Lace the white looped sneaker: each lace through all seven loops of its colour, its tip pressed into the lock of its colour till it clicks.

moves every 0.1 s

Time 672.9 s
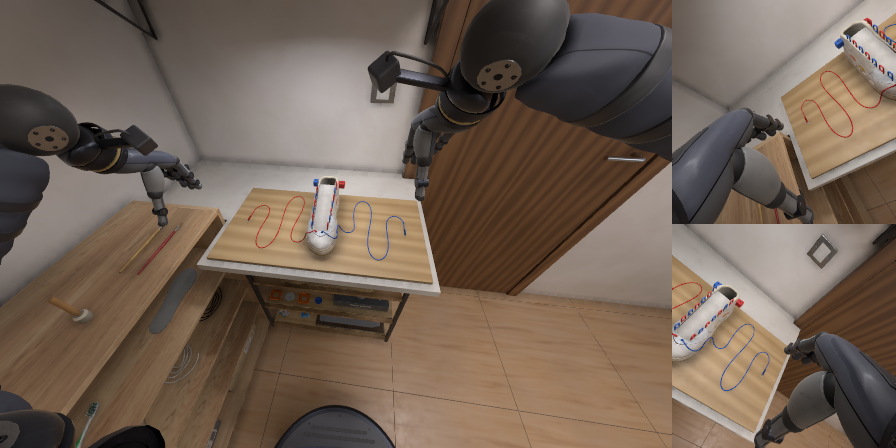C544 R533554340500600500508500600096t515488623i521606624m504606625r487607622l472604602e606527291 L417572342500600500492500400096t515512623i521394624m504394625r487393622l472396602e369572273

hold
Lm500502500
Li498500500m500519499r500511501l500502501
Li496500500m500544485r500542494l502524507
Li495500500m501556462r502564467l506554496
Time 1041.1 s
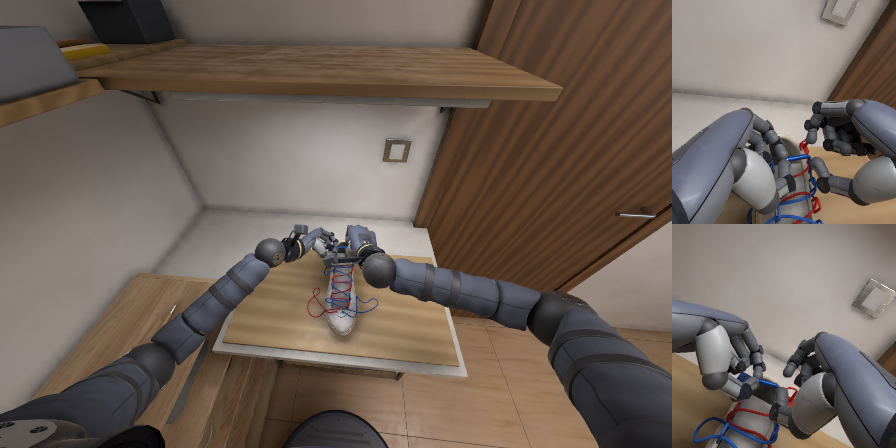C544 R506631362477588540503459591005t518532607i518562608m507543574r490540566l478539559e593595291 L499635362581559496497498400000t517463606i519448608m506456567r490459559l479459553e410619277

R494505501501503501500
R493506501502503501500 L500500500
R494506500501503501500
R496504501501502501500
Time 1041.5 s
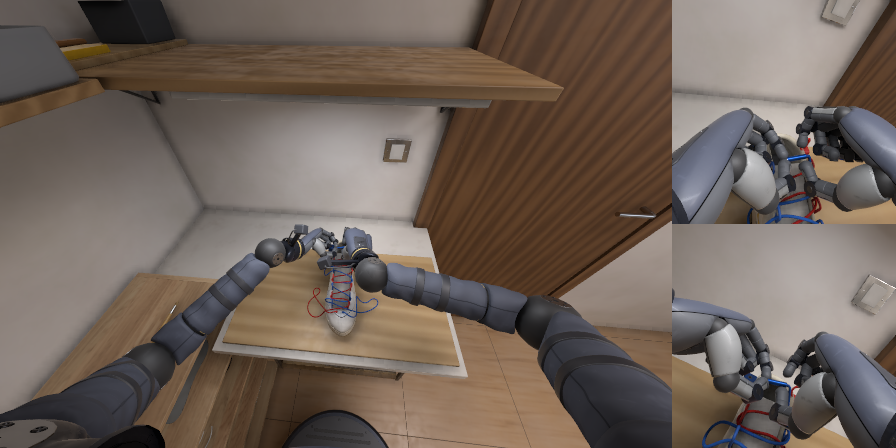C544 R504633362477587543508458590005t518532607i518562608m507543574r490540566l478539559e590598291 L499635362581559496497498400000t517463606i519448608m506456567r490459559l479459553e410619277

hold
hold
hold
Rt500504500i501495500
hold
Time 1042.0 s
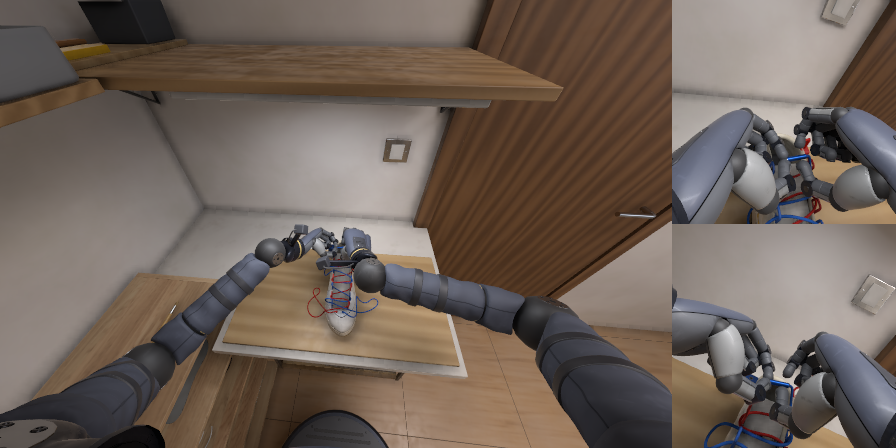C544 R503633362477587543508457590003t518534607i518560608m507543574r490540566l478539559e589599291 L499635362581559496497498400000t517463606i519448608m506456567r490459559l479459553e410619277

hold
Rt499501499i500495500
Rt500497499i500495500
hold
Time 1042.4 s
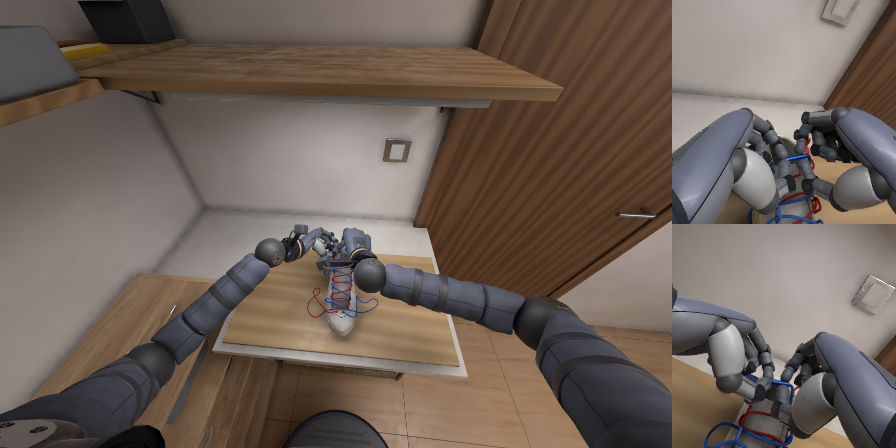C544 R503633362477587543508457590000t517534606i519554608m507543574r490540566l478539559e589599291 L499635362581559496497498400000t517463606i519448608m506456567r490459559l479459553e410619277

Rt500500499i500500499
Rt500504499i500498498m500500498r500500498l501500498
Rm500500497r500500497
Rl501500497
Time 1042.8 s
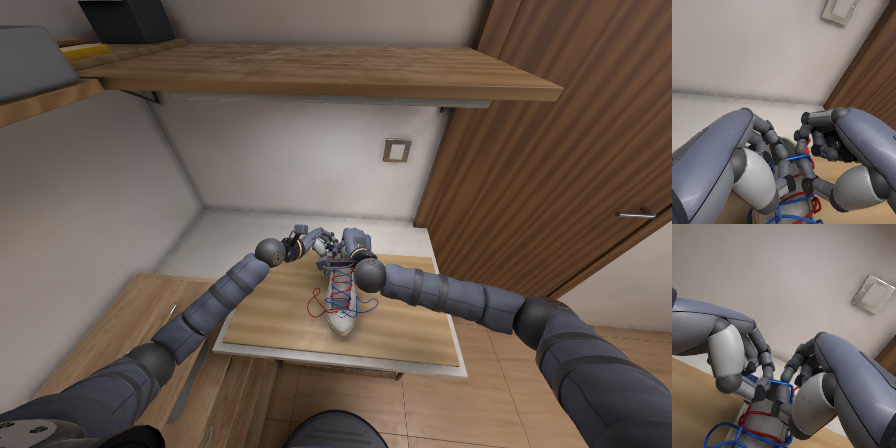C544 R503633362477587543508457590000t518535606i519553607m507544572r490540564l479539558e589599291 L499635362581559496497498400000t517463606i519448608m506456567r490459559l479459553e410619277

Rm500500497r500500497
Rt500503499m500500497r500500497l500500498
Rm500500497l500501498
Ri500498499m500500497r500501498 Lt500498499i500502499
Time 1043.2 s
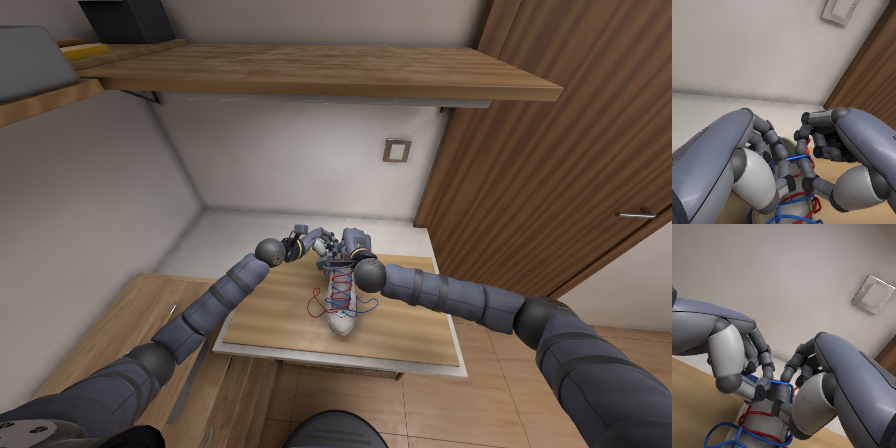C544 R503633362477587543508457590000t517536606i519553607m507544569r490540561l479540555e589599291 L499635362581559496497498400000t517463606i519448608m506456567r490459559l479459553e410619277

Rr500501498l500501498 Lt499500500i500501500
Lt500502500i500498500
Rm500500499 Lt500503500i500497500
Lt501504500i500496500
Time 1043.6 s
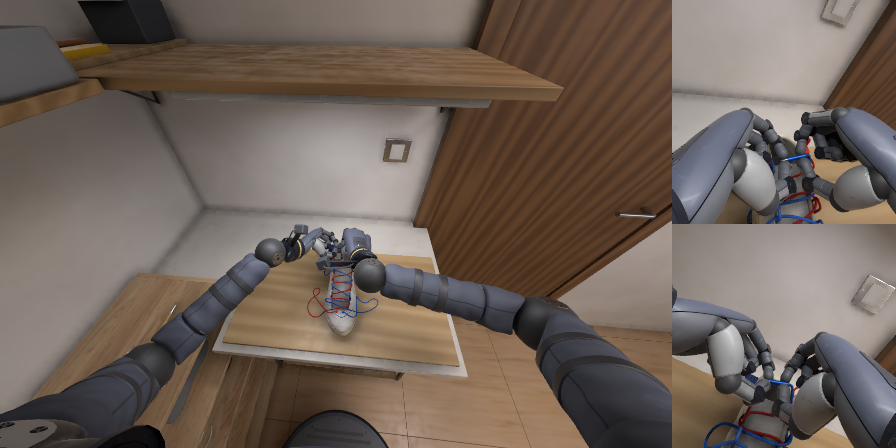C544 R503633362477587543508457590000t517536606i519553607m507544567r490541559l478540554e589599291 L499635362581559496497498400000t517465607i519446608m506456567r490459559l479459553e410619277

Lt500505501i499492500m500500502r500500502l500500501
Lt500502500r500501504
Lm500500505r500501504l500501502
Lm500501505r500500504
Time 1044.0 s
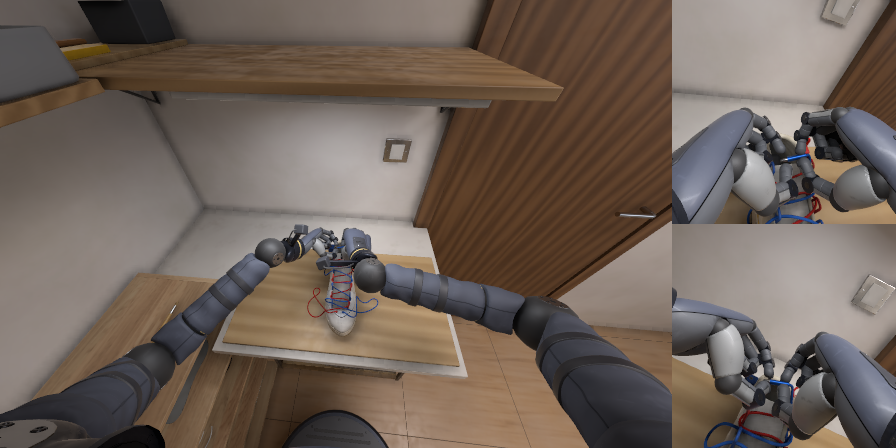C544 R503633362477587543508457590000t517536606i519553607m507544566r490541559l478540554e589599291 L499635362581559496497498400006t517468607i518439608m506456570r490460563l478460555e410619277

Lr500500502l500500502
L499500500m500500502r500500502l500500502
L497500500m500500502r500500502
R500501500 L494500501l500500502
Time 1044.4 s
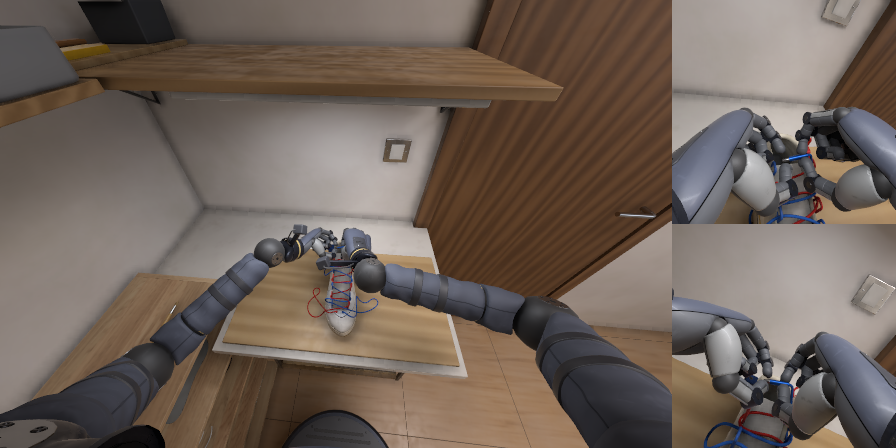C544 R503633362477587543508457590000t517536606i519553607m507544566r490541559l478540554e589599291 L499635362581559496497498400005t517468607i518438608m506457574r490460566l478460557e409619277

R500503500 L490501501
R500506501499499499500 L489505502500499500500l500500502
R501510502499498499500 L491511503499498500500l501501502
R501512503499497498500 L494514503
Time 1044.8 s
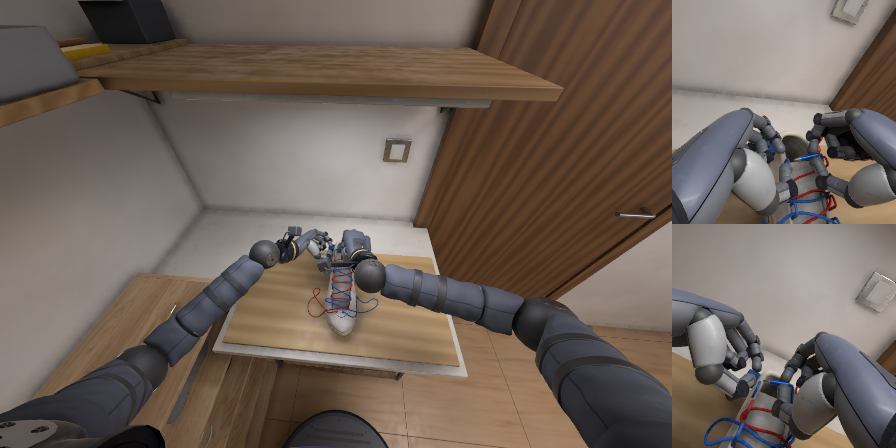C544 R504637363477588542506458591000t517536606i519553607m507544566r490541559l478540554e589599290 L495638363581559497499497400005t517468607i518438608m506457574r490460566l479461559e407619276

R502512502499497498500e501498501 L498515502
R501508502499498499500 L500513500
R501504501 L500510500
L500506499
